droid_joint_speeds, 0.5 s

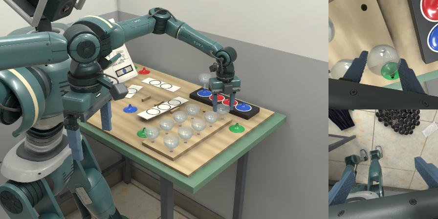R joints -10 126 36 122 -49 88 -134, 319 -267 357, 0 0 -100, 0 -100 0, 110. L joints 95 75 -113 88 -88 72 -44, 433 476 78, 0 0 -100, 84 54 0, 55. Torso joints 444. Base. Camera 719 -872 807, -32 82 -48, 93 36 -1

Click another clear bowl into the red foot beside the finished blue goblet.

[0.00, 0.00, 0.00, 0.00, 0.00, 0.00, 0.00, 0.00, 0.15, 0.25, 0.13, -0.09, 0.01, 0.29, -0.34, 0.60, 0.000, 0.000, 0.000, 0.000]
